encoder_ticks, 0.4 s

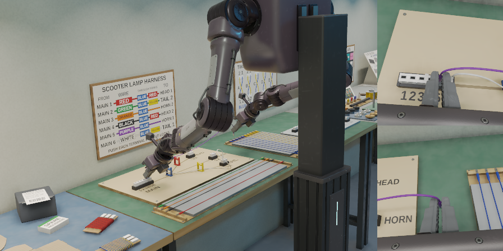R joints -4 35 -22 89 -8 -28 39, 540 -265 894, 71 9 -70, 13 -99 0, 4. L joints -15 25 -18 87 9 -26 32, 478 286 838, 71 8 -70, 12 -99 2, 4. Torso joints 918. Base. Camera -939 1242 1442, 75 -62 -24, -65 -76 -5
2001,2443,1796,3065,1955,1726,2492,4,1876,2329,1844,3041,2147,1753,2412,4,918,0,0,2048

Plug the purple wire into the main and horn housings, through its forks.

1997,2443,1797,3072,1960,1720,2494,0,1873,2331,1848,3047,2141,1748,2417,0,918,0,0,2048
